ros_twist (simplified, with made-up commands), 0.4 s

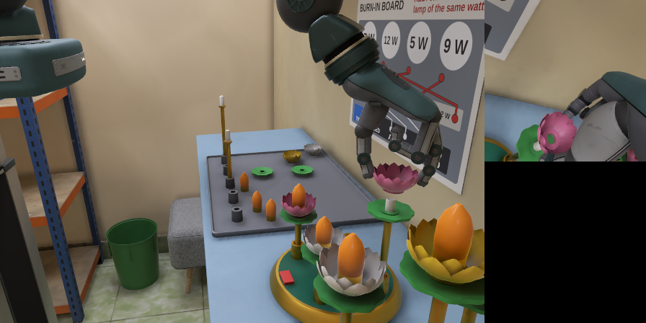R 619 -337 1006, 0 0 -100, 84 -54 0, 31, tips 15 16 124, 15 79 126, 6 45 62. Base. Camera 371 -736 1193, 13 92 -36, 99 -15 -3

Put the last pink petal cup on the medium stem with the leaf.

twist: {linear: {x: -0.002, y: 0.001, z: -0.015}, angular: {x: 0.00, y: 0.00, z: 0.00}}
gripper: {position: 0.016}
thumb: {thumb_x: 0.000, thumb_y: 0.000, thumb_z: 0.000}
index: {index_x: 0.000, index_y: 0.000, index_z: 0.000}
middle: {middle_x: 0.000, middle_y: 0.000, middle_z: 0.000}
cmd_vel: {linear: {x: 0.000, y: 0.000}, angular: {z: 0.000}}
